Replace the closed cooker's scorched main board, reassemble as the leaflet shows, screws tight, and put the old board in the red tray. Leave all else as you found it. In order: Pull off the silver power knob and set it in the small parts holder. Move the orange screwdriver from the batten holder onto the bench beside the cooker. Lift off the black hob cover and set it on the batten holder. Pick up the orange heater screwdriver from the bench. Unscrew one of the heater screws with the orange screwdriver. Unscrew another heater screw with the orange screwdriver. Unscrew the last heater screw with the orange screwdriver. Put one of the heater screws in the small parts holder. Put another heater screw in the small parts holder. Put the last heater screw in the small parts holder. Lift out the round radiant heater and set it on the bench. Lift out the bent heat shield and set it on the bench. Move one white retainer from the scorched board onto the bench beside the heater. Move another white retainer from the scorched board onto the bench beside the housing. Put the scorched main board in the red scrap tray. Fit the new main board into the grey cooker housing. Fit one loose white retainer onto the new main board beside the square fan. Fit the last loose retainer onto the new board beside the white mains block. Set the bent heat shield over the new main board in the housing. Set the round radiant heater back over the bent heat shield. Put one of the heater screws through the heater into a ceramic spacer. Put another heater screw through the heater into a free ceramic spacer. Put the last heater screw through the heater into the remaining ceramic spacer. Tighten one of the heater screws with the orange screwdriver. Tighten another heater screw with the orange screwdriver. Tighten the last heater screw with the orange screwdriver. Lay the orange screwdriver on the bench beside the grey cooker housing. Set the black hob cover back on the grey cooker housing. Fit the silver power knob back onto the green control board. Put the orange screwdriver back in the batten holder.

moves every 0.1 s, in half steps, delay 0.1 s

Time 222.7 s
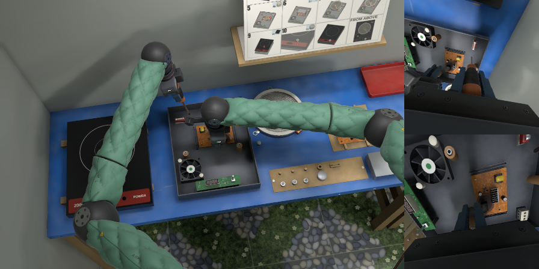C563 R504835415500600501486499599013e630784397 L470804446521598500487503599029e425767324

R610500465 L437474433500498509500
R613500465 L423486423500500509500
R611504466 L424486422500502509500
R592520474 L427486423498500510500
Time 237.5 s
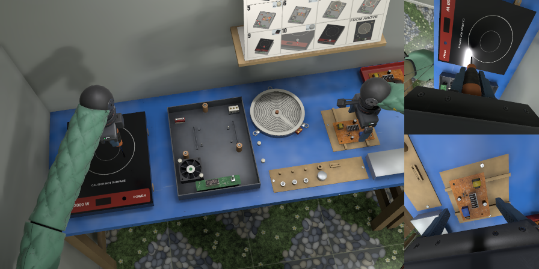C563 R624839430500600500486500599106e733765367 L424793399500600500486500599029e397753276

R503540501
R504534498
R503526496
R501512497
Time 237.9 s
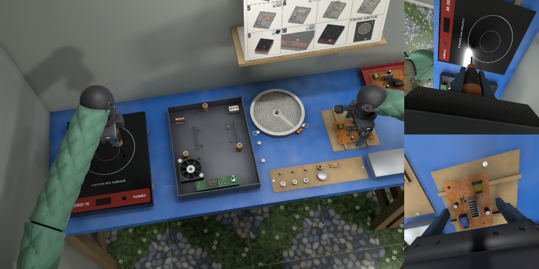C563 R624848430500600500486500599106e732769367 L424793399500600500486500599029e397753276

hold
hold
R502498499500500500460
R502498499500500500460
R502498499500500500460
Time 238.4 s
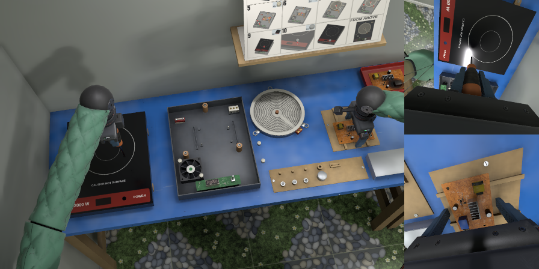C563 R624849430500600500486500599105e731769367 L424793399500600500486500599029e397753276

R502496499500500500460
R501496497500500500490
R501496497500500500490
R502498499500500500490
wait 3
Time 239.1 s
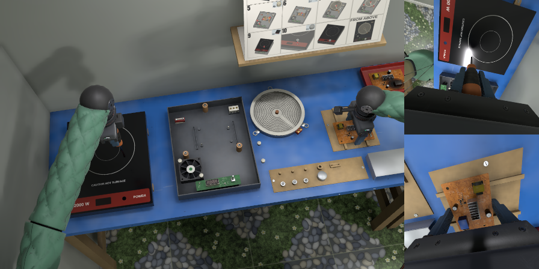C563 R624849430500600500485500599087e731769367 L424793399500600500486500599029e397753276

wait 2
R497466499
R492438497
R476430497
R456444493
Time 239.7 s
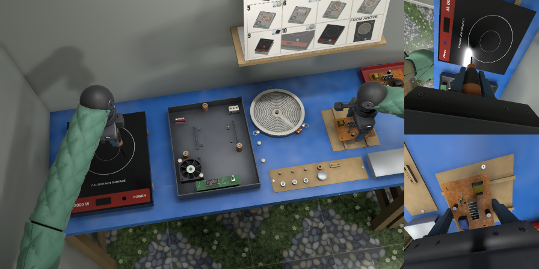C563 R623841430501600500485500599087e732767367 L424793399500600500486500599029e397753276

R427462492
R406480492
R396494490
R392496490
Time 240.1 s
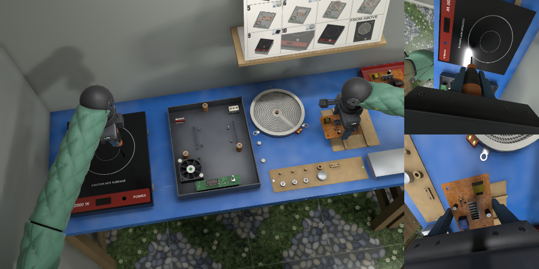C563 R607835429501600500486500599087e723769374 L424793399500600500486500599029e396753276

R389496489
R389496489
R391496488
R394496489
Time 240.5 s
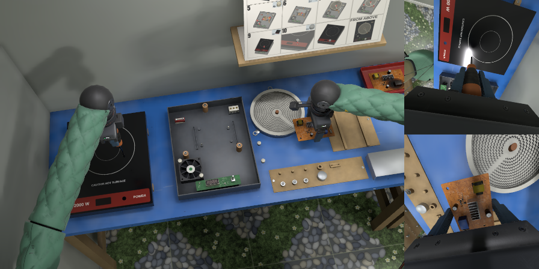C563 R583835427501600500486500599087e705776384 L424793399500600500486500599029e396753276

R392496490501500502500
R391496488
R394498489
R392498490
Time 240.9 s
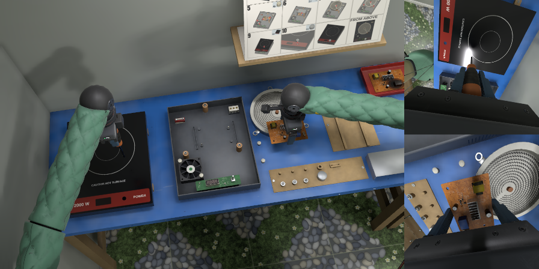C563 R560835425500600500486500599087e685781391 L424793399500600500486500599029e396753276

R392496490
R394494489
R391496488
R392496490
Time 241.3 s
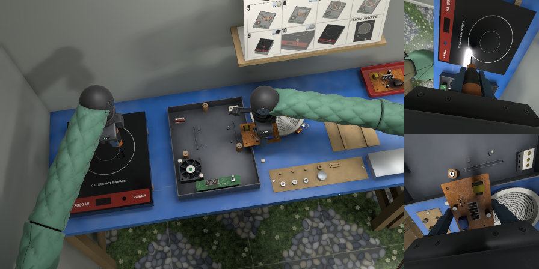C563 R537835423501600500486500599087e663783396 L424793399500600500486500599029e396753276

R392496499
R397496509
R400496524
R407496534
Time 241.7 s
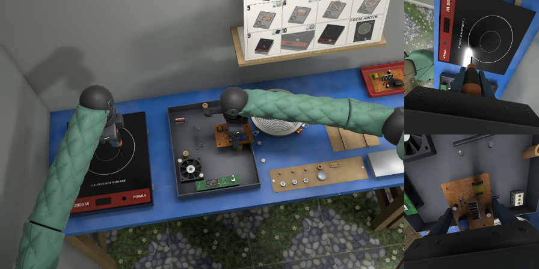C563 R516835423501600500486501599087e640783398 L424793399500600500486500599029e396753276

R431502533
R459510521
R485508510
hold
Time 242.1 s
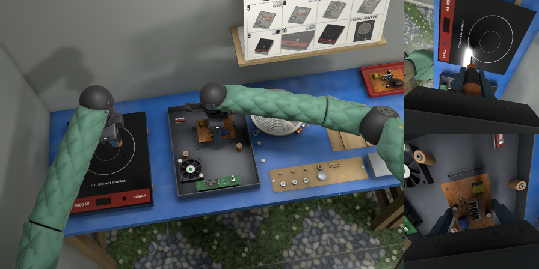C563 R500837429500600500485500599087e624780397 L424793399500600500486500599029e397753276

hold
hold
hold
hold
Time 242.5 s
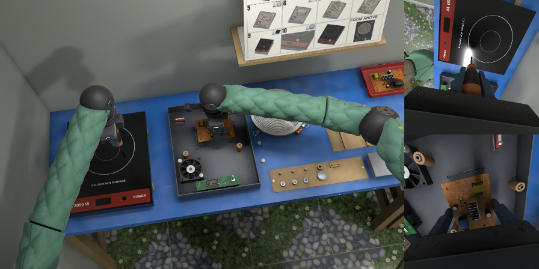C563 R500837430500600500486500599087e623780397 L424793399500600500486500599029e396753276

R502514499
R503530501502500499500
R503536501
R502532499
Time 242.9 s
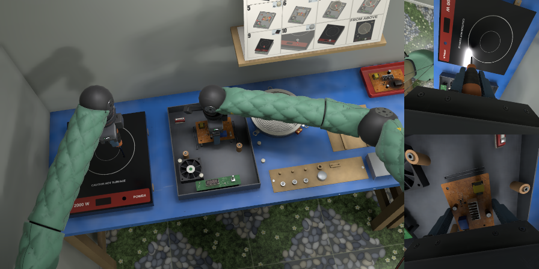C563 R500841430501600500486500599087e623782397 L424793399500600500486500599029e396753276

R501524497
R501514497
R504504498
hold
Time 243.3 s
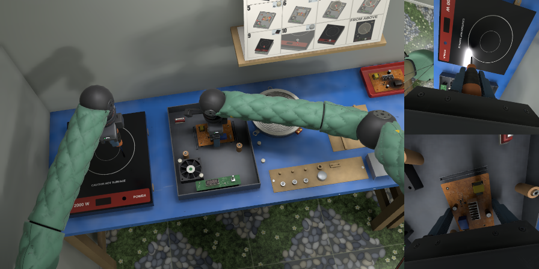C563 R500846430501600500485500599087e622784396 L424793399500600500486500599029e396753276

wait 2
R502496499
hold
R502496499
R502502499
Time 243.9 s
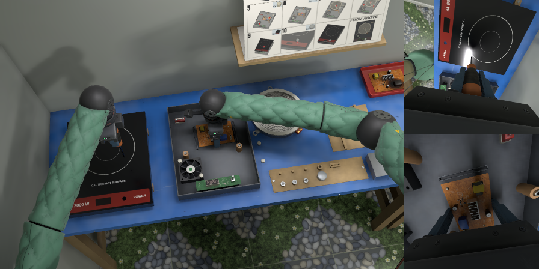C563 R500847430501600501486500599087e622784395 L424793399500600500486500599029e396753276

R502508499
R502508499
hold
hold
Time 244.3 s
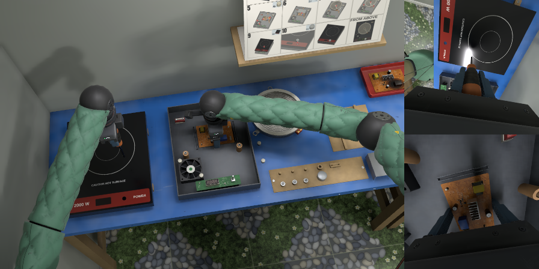C563 R500849430501600500486500599087e622784395 L424793399500600500486500599029e397753276

R504496498
hold
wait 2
R501496497500500500515
hold
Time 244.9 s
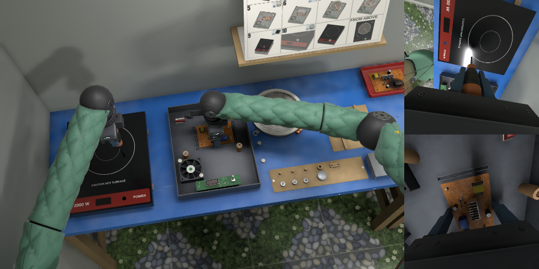C563 R500849430501600501486500599087e622784395 L424793399500600500486500599029e397753276

hold
hold
R504486498
R506462499501500502500
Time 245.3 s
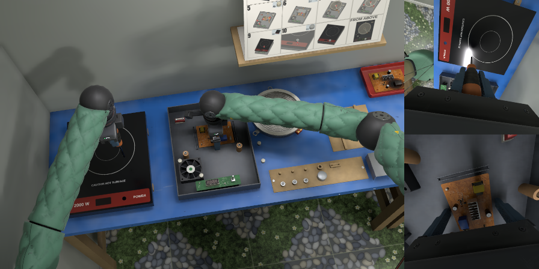C563 R500849430501600500486500599102e622784395 L424793399500600500486500599029e396753276

R512442494501500502460
R526440485500500500460
R545452473500500500460
R564472459500500500460
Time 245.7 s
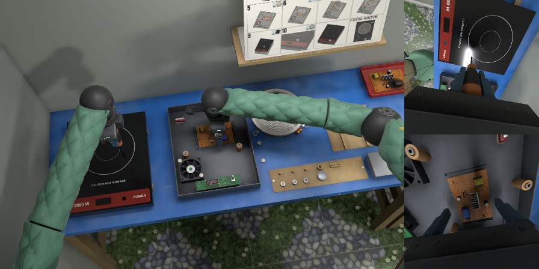C563 R503839428500600501486499599094e626781397 L424793399500600500486500599029e396753276

R582488450500500500460
R590496443
R593496444497500499500e580520489
R590498443
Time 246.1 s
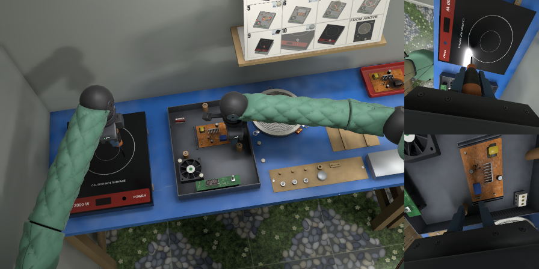C563 R518836419500600502485498599033e643782398 L424793399500600500486500599029e396753276

R590502443
R585504446
R573512454
R545522470
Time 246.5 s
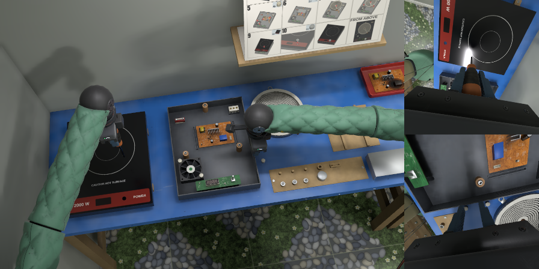C563 R536836408500600501485499599033e662785395 L424793399500600500486500599029e396753276

R520526486
R506518495
hold
hold
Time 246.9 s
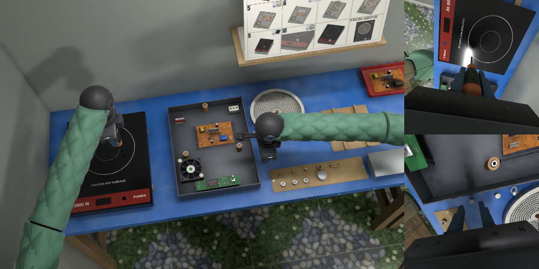C563 R542841404500600500485500599033e668787392 L424793399500600500486500599029e396753276

hold
hold
hold
R504496498
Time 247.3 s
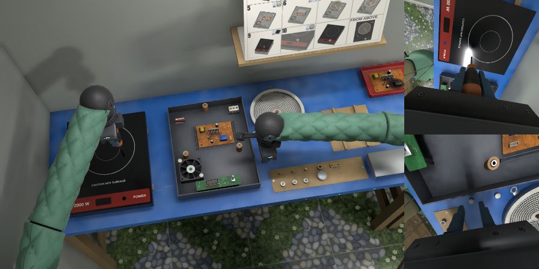C563 R542841404501600500486500599033e668787392 L424793399500600500486500599029e397753276

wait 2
R504522498
R504544498
R504548498
R502538499
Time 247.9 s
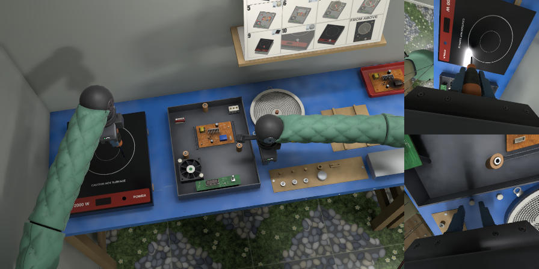C563 R542845404501600500485500599033e668789391 L424793399500600500486500599029e397753276

R502522499
hold
hold
R504496498500500500467
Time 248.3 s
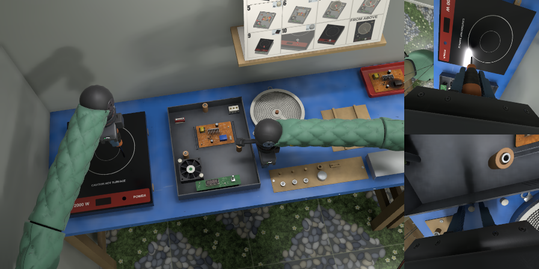C563 R542851404501600500485500599033e668791390 L424793399500600500486500599029e396753276

hold
hold
hold
hold
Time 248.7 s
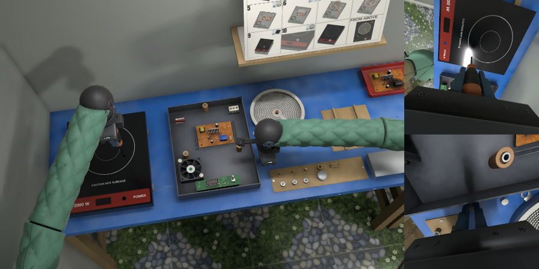C563 R542851404501600500485500599013e668791390 L424793399500600500486500599029e397753276

hold
R499464498
R494434501
R480422505
R462438510
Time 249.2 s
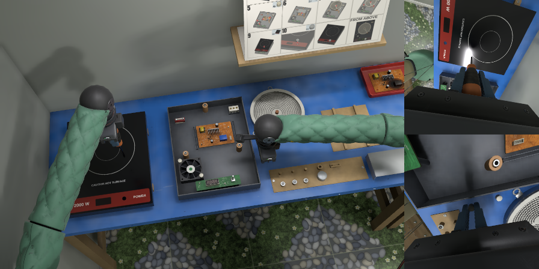C563 R541843404501600500485500599013e667788392 L424793399500600500486500599029e396753276

R436456519
R413476524
R400488528
R394494529e381502504
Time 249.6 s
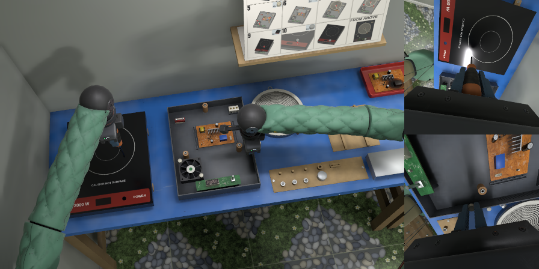C563 R526835409501600500485501599013e654785396 L424793399500600500486500599029e396753276

R392496530
R394496529
R391496533
R400500528
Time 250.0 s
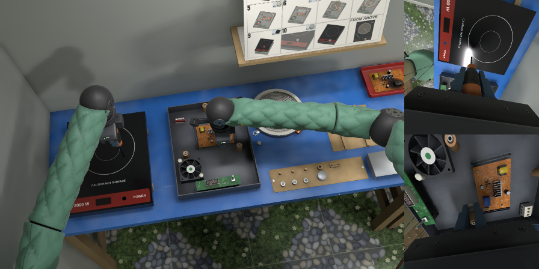C563 R503835415501600499485501599013e631783397 L424793399500600500486500599029e397753276

R421506522
R455514514
R483510506
hold
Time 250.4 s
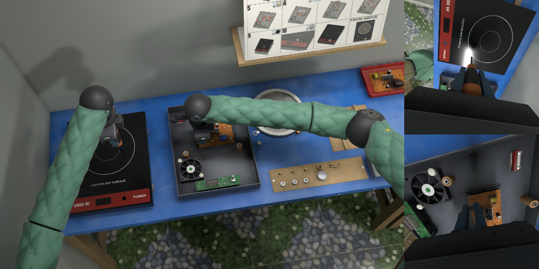C563 R489838420501600500486500599013e614781395 L424793399500600500486500599029e397753276

hold
hold
R501512497
R501526497
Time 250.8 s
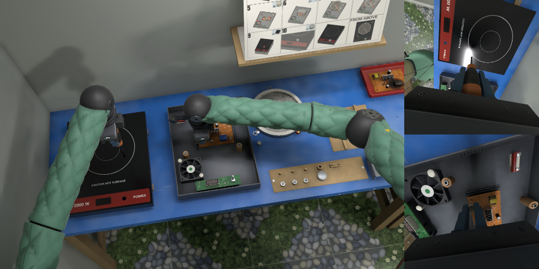C563 R488838420501600500485500599013e613781395 L424793399500600500486500599029e397753276

R504530498
R504522498
R504516498501500502500
R502510499
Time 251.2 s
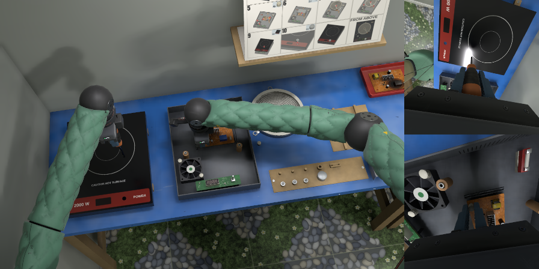C563 R488844419501600500485500599013e613783394 L424793399500600500486500599029e396753276

R502504499
hold
hold
hold
R504504498
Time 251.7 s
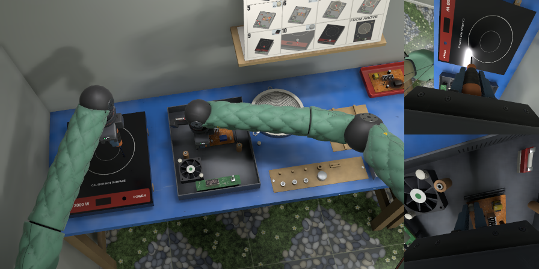C563 R488846420500600500485500599013e613784394 L424793399500600500486500599029e397753276

R504512498
R504516498
R502516499
hold
